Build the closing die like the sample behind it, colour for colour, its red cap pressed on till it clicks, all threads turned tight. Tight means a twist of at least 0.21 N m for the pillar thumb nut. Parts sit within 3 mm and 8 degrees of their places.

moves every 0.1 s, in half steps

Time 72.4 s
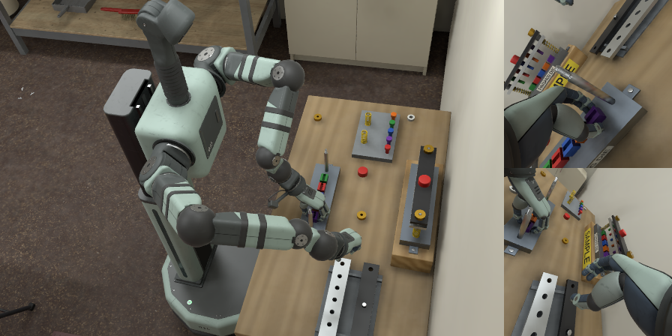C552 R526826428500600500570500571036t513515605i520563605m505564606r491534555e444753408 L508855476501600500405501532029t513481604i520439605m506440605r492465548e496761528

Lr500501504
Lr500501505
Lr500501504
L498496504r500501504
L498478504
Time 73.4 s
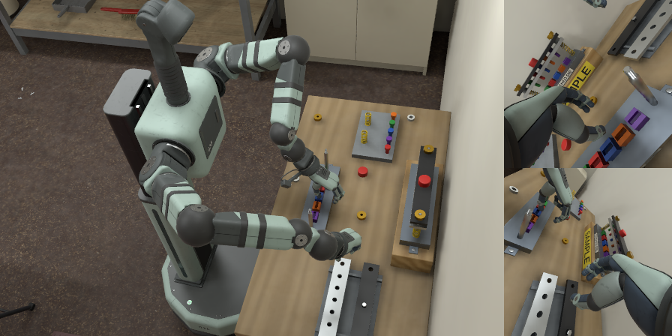C552 R526826428500600500570500571036t513515605i520563605m505564606r491534555e444753408 L520843485501600500407501536035t513485604i520436605m506437605r492467555e500753542

L575482568500506500500
L571486571500506500500
L567490575500506500500
L562494580500504500500e515510593
L558496584500504500500
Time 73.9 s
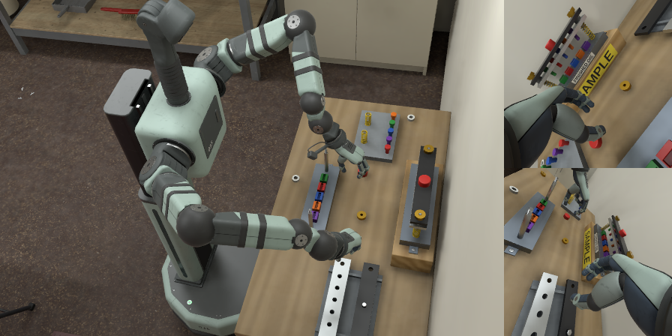C552 R526826428500600500570500571036t513515605i520563605m505564606r491534555e444753408 L539840505501600500409501541035t513485604i520436605m506437605r492467555e506752568

L553498588500506500500
L547498592500506500500
L541500595500506500500
L531502597500506500500
L524502598501506498500e478522586
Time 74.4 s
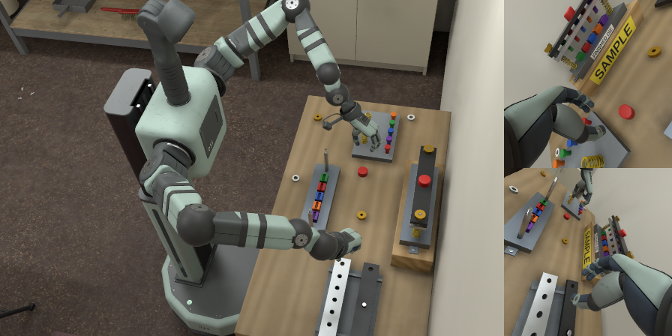C552 R526826428500600500570500571036t513515605i520563605m505564606r491534555e443753408 L551840530500600499411501546035t513485604i520436605m506437605r492467555e503754593

L517504599503506499500
L510506593502506501500
L503504572500506500500
L498502546500506500500
L498500521
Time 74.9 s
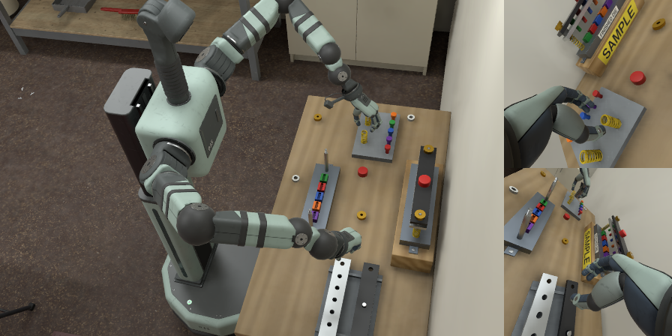C552 R526826429500600500570500571036t513515605i520563605m505564606r491534555e444753408 L553842550500600500414500551035t513485604i520436605m506437605r492467555e495759611

hold
hold
hold
L497498501
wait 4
L498498499
hold
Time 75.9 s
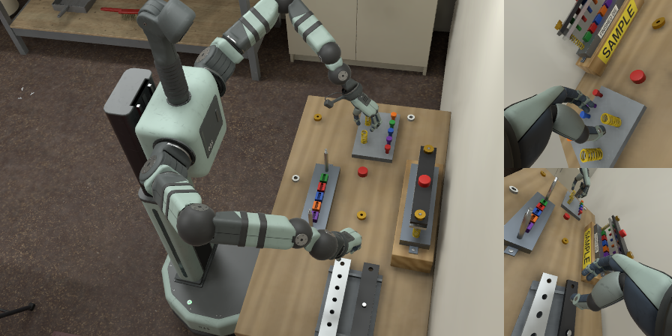C552 R526826428500600500570500571036t513515605i520563605m505564606r491534555e444753408 L553842550500600500414500551035t513485604i520436605m506437605r492467555e495759611

L498498499
hold
hold
L494512499t500499500i500501500m500501500
L493526496
L493532496
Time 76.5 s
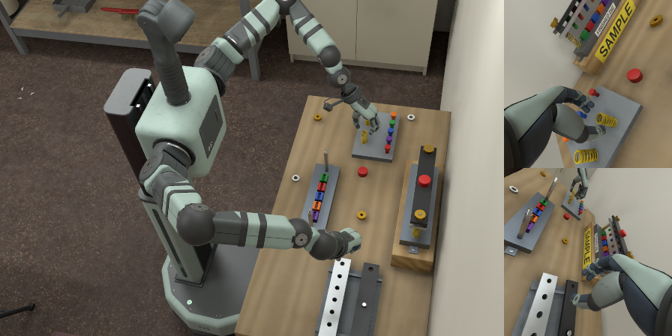C552 R526826428500600500570500571036t513515605i520563605m505564606r491534555e444753408 L552845549500600500414500551034t513484604i520437605m506437605r492467555e496760611

L496530500
L497526501
L497520501
L497510501
hold
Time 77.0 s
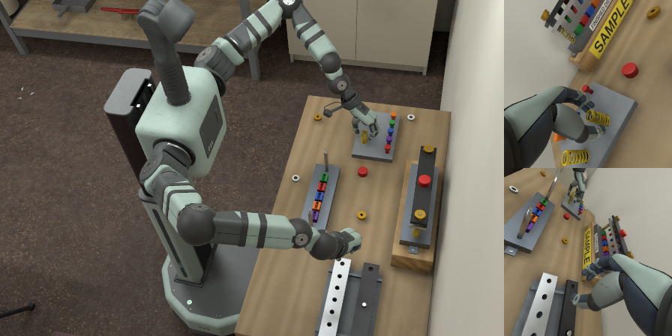C552 R526826428500600500570500571036t513515605i520563605m505564606r491534555e444753408 L552851549500600500414500551034t513484604i520437605m506438605r492467555e498763610

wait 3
Lt500497500i500504500m500504500
Lt500493500i500507500m500507500
Lt500490500i500505500m500505500
Lt500496500i500505500m500505500
Lt500496500i500505500m500505500
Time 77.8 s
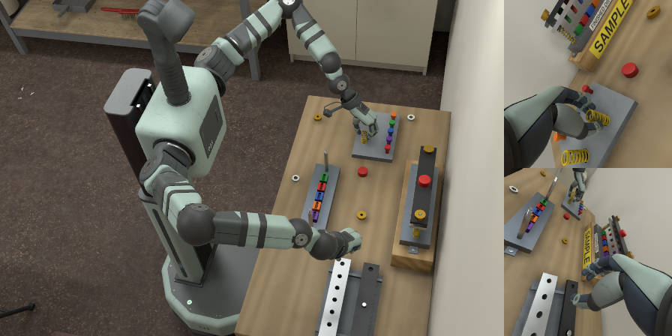C552 R526826428500600500570500571036t513515605i520563605m505564606r491534555e444753408 L552851549500600500414500551020t513476605i520443605m506443605r492467555e498763610

Lt500499500i500501500m500502500
Lt500494499i500503499m500503499r500499499
Lt500498500i500502500m500502500r500499500
Lt500497499m500502499
Lt500493498i499504499m499504498r500500499
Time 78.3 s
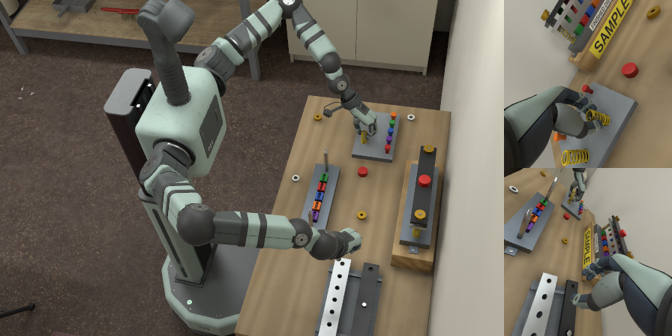C552 R526826428500600500570500571036t513515605i520563605m505564606r491534555e444753408 L552851549500600500414500551015t513475605i520447606m506447605r492466555e498763610

Lt501489496i499506498m499506497r500500498
Lt501490497i499505498m500505498
L498488499r500500498
L498468499t501490497i499506498m500505498r500500498
L489452486t501489497r500500498
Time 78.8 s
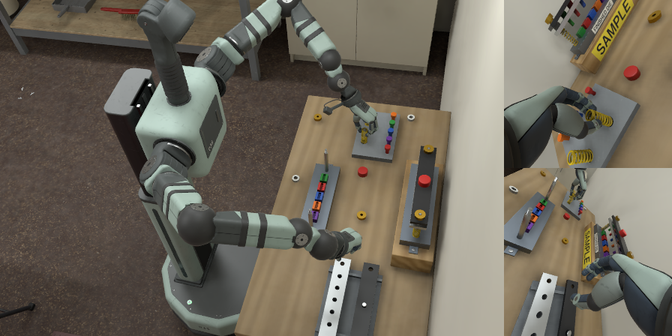C552 R527826429500600500570500571036t513515605i520563605m505564606r491534555e444753408 L552847548500600500414500551013t513474604i520447605m505448605r492466552e497761610

L476444460r500500498e499472484
L462446438r500500498
L457454426
L454460420r500500498
L450464418
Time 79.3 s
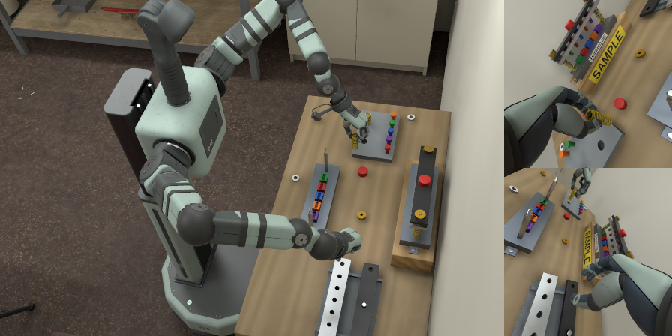C552 R526826428500600500570500571036t513515605i520563605m505564606r491534555e444753408 L542834530500600500414500551013t513473604i520447605m505448605r492466549e498751600

L450468418
L450470418t500490497m500505499r500499498
L449472420e506474424
L449472420
L450474418
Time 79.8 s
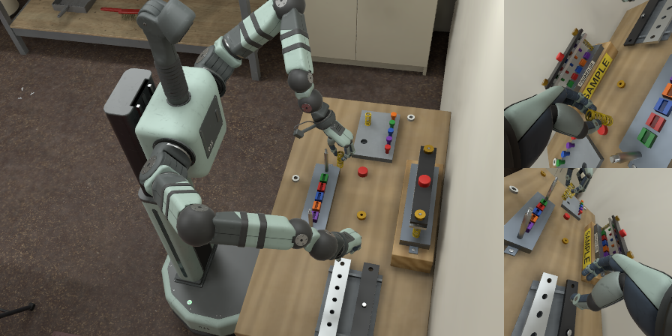C552 R526826428500600500570500571036t513515605i520563605m505564606r491534555e444753408 L528827507500600501414500551013t513473604i520448605m505448605r492465547e499742579

L450474418497502501500t501492498i499505499r500499499
L450474418
L449474420i499504499m500504498
L450474418t500493498
L450476418t500494498m500503499r500500501
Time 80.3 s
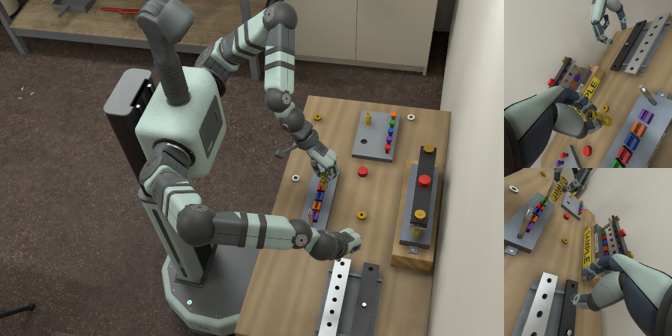C552 R526826428500600500570500571036t513515605i520563605m505564606r491534555e444753408 L515820484500600500414500551014t513474604i520448605m505448605r492464546e493735556

L451478421i500503499e472498423
L454478424e471502429
L461482437t501493498e472504441
L469486455t501492498i499504499
L481492476m500504498
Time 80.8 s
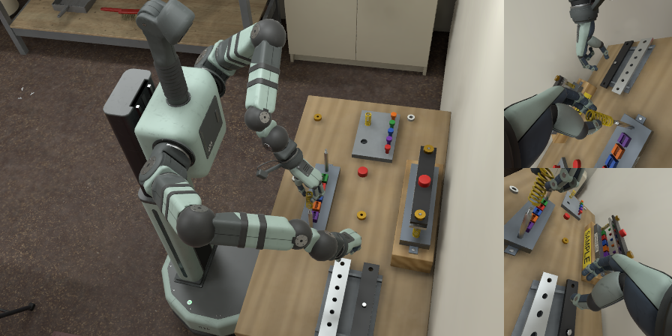C552 R526826428500600500570500571036t513515605i520563605m505564606r491534555e444753408 L505815466500600500414500551014t513474604i520447605m505448605r492464547e485735539

L492496494
hold
hold
hold
Lt500491498
Lr500500499
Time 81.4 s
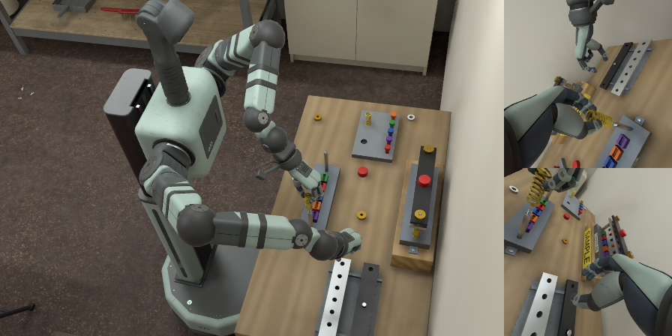C552 R526826428500600500570500571036t513515605i520563605m505564606r491534555e444753408 L505815466500600500414500551014t513474604i520448605m505448605r492464547e485735538

hold
Lt500492498m500504499
Lt501493498
Lt501494498m500503499r500500501
L500498504
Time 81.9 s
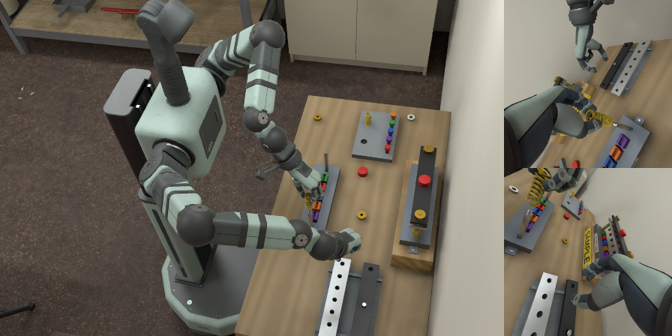C552 R526826428500600500570500571036t513515605i520563605m505564606r491534555e444753408 L505815466500600500414500551014t513474604i520447605m505448605r492464547e485735538

Lt500495499i500503499
Lt500494499r500501501
Lt500493498i500504499
Li499503499
Lt500494498
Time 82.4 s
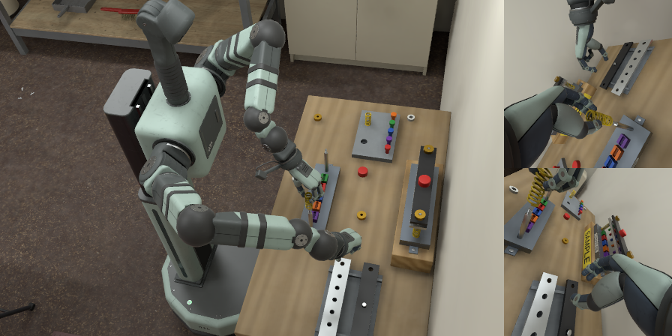C552 R526826428500600500570500571036t513515605i520563605m505564606r491534555e444753408 L505815466500600500414500551014t513474604i520448605m505448605r492465548e485735538

L498502504502500501500
L496506503t501493498
L496510503t501492498i500504499m500504499r500499500
L498512504t501491498r500499499
L498514504i499505499
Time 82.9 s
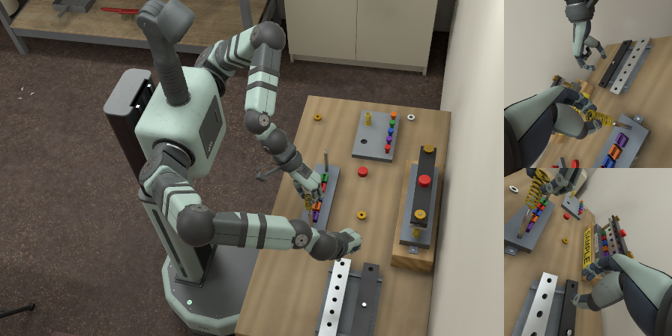C552 R526826428500600500570500571036t513515605i520563605m505564606r491534555e444753408 L505818466500600501414499551014t513474604i520448605m505448605r492464548e485736537

L498518504m500504498
L498520504t501493498i499504499
L498520504t501494499m500503499
L498520504t501495499i500503499r500500501
L496522503m500502499
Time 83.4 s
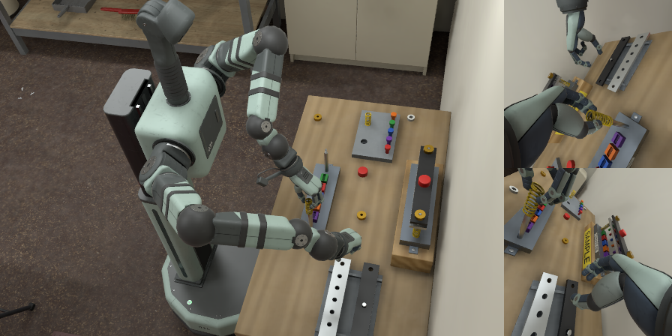C552 R526826428500600500570500571036t513515605i520563605m505564606r491534555e444753408 L505823466500600501414499551014t513475605i520448605m506448605r492464547e486738535

L496532503t500496499i500502499r500501502
L499544502t500497499m500501499r500501502
L499554502r500501502
L498558504t500495499
L498554504t501493498i499503499m500503499
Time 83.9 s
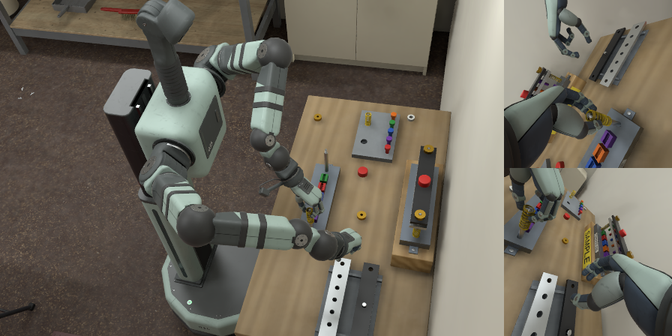C552 R526826428500600500570500571036t513515605i520563605m505564606r491534555e444753408 L505836466500600501414499551015t513475604i520448605m506447605r492465550e489745530

L496546503t501491498i499504499m499504499r500500499
L496534503r500499498
L498522504i499505499m500505499
L498512504r500499498
L498504504t501493498m500504498
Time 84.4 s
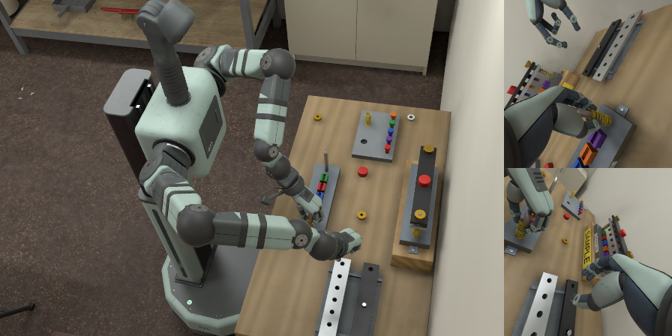C552 R526826428500600500570500571036t513515605i520563605m505564606r491534555e444753408 L505845466500600501414499551013t513474604i520447605m505447605r492464548e490751527

Lt501495499i499504499m500503499
L497500501t501496499i499503499m500502499r500500501
Lt500497499r500501502
L498498504t500497499i500502499
L498498504t500498500m500501500
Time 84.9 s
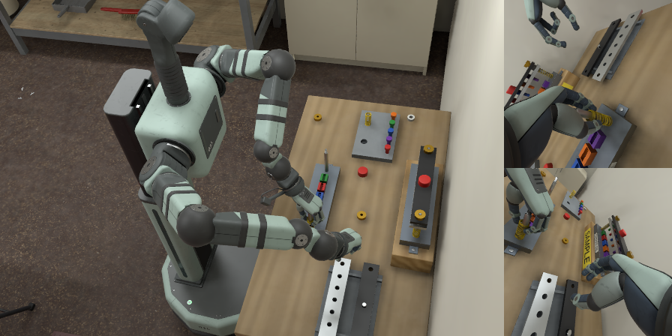C552 R526826428500600500570500571036t513515605i520563605m505564606r491534555e444753408 L505845466500600501414499551015t513475604i520447605m506447605r492465549e490751527

Lt500499500i500501500r500500499
Lt501500500i499500500m500499500r500499499
Li500499500
Lt500501500i500499500m500499500
Lt500501500i500499500m500499500
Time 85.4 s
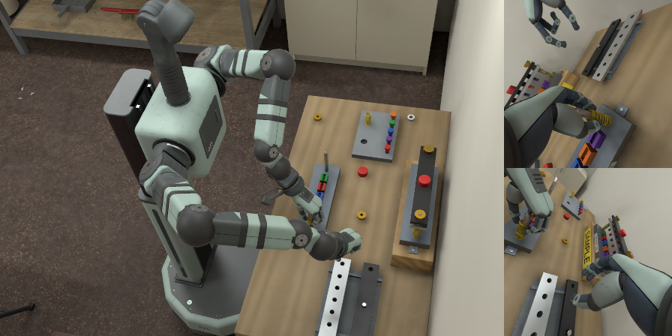C552 R526826428500600500570500571036t513515605i520563605m505564606r491534555e444753408 L505845466500600501414499551017t513475605i520446605m506446606r492464548e490751527

Lt500503500i500497500m500497500
Lt500506500i500494500m500493500r500501502
Lt500508500i500492500m500492500r500501504
Lr500502505
Lr500501504
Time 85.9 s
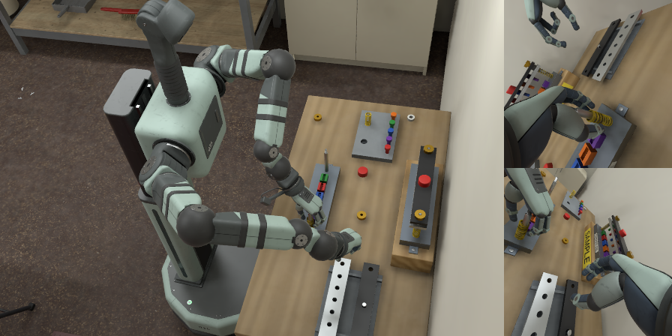C552 R526826428500600500570500571036t513515605i520563605m505564606r491534555e444753408 L505845466500600501414499551032t513483605i520438605m506438606r492465551e490751527

Lr500501504
L498494504
L498476504e504494509
L500456504
L512438515500502500500
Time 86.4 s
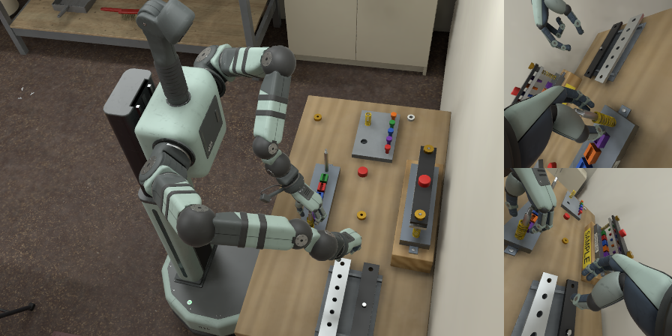C552 R526826428500600500570500571036t513515605i520563605m505564606r491534555e444753408 L505841466500600501414499551034t513484605i520437605m506437606r492466555e490748529

L530428529500504500500
L548436547500506500500
L560454563500506500500
L566472572500506500500
L567484575500506500500
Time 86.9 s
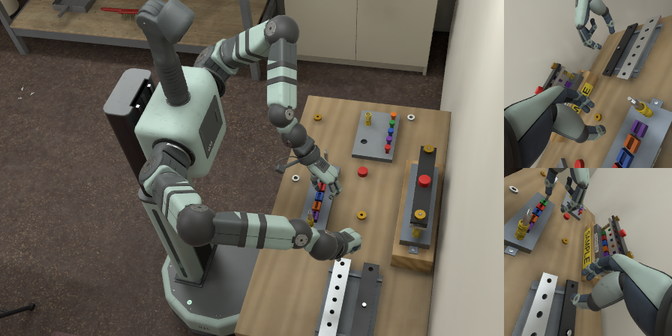C552 R526826428500600500570500571036t513515605i520563605m505564606r491534555e444753408 L518826480500600501417499556034t513484605i520437605m506437606r492466555e495739549

L566492577500504500500
L562498580500504500500e526516585
L559502582500506500500
L557508586500506500500
L553510588500504500500
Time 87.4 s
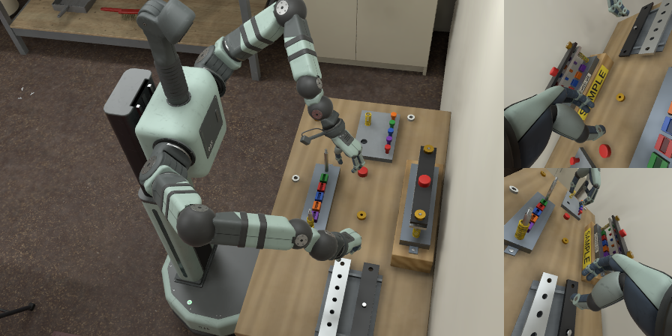C552 R526826428500600500570500571036t513515605i520563605m505564606r491534555e444753408 L536826501499600501420499560034t513484605i520437605m506437606r492466555e500742573

L551512589500504500500
L545514591501506498500
L543516592501506498500
L540520593500506500500e495534574
L534522594500506500500e492538572
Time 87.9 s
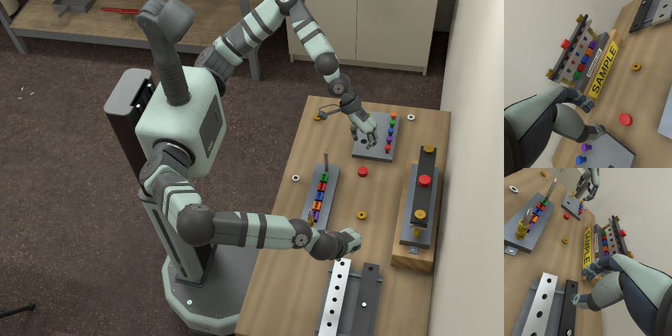C552 R526826428500600500570500571036t513515605i520563605m505564606r491534555e444753408 L549831526500600500423499564034t513484605i520437605m506437606r492466555e499749595

L529522596500504500500
L526522597500504500500
L522524597501506498500
L517524597501506498500
L512524594500506500500
